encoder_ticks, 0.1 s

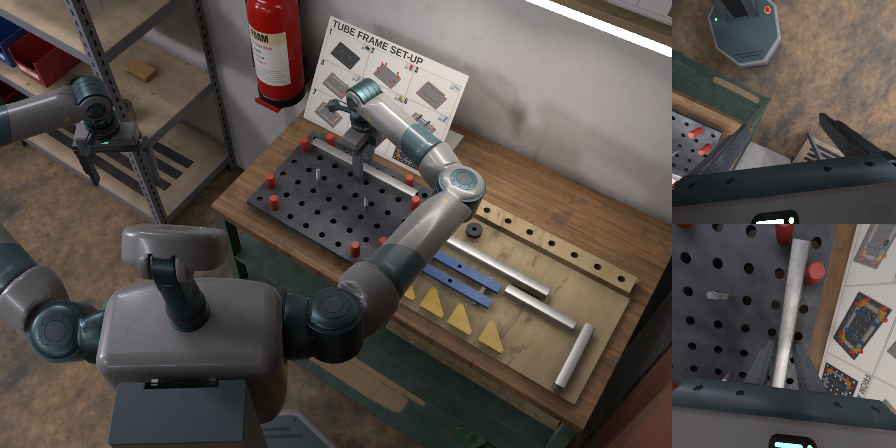R joints 78 43 -78 83 -99 93 -15, 687 -320 56, 0 0 -100, 81 -59 0, 36. L joints 115 47 -102 116 -72 89 -114, 525 237 237, 0 0 -100, 0 100 0, 128. Torso joints 708. Base. Camera -490 -259 1510, 57 1 -82, -2 -100 -2
2941,2535,1164,2994,921,3108,1877,36,3360,2587,892,3364,1232,3064,757,128,708,0,0,2048

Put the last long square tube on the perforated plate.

2972,2538,1174,3001,941,3144,1882,36,3360,2588,892,3365,1232,3064,757,128,709,0,0,2048
